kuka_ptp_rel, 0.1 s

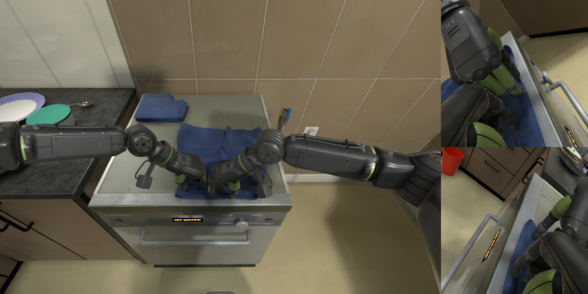R joints 72 34 -88 106 86 -51 -21, 403 -7 16, 0 0 -100, 5 100 0, 14, tips 15 27 124, 15 67 125, 6 44 74, -10 40 66, -22 39 59. L joints 93 42 -114 104 109 -36 -37, 427 82 17, -1 0 -100, -10 99 0, 11, tips 15 -28 124, 15 -66 125, 6 -43 74, -10 -41 66, -21 -39 60. Torso joints 411. Base. Head 0 46. Camera 103 0 531, 69 0 -72, 0 -100 0

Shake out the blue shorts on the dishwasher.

R: PTP_REL {A1 -0.02, A2 0.17, A3 0.00, A4 0.17, A5 -0.01, A6 0.01, A7 -0.01}
R: GRIP(13.4)
L: PTP_REL {A1 0.01, A2 0.15, A3 0.07, A4 0.04, A5 0.06, A6 -0.12, A7 -0.12}
L: GRIP(1.0)
